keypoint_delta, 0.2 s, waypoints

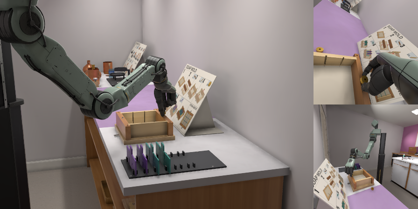R 23 460 1752, 0 100 0, 41 0 91, 9, tips 12 37 149, 26 75 150, 7 55 99, -14 49 88. Base. Camera 559, 0 24 97, 100 1 0

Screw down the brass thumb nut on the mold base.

R500500500503499508496499492t510507498i496493498m500499500r500500499 B500500500
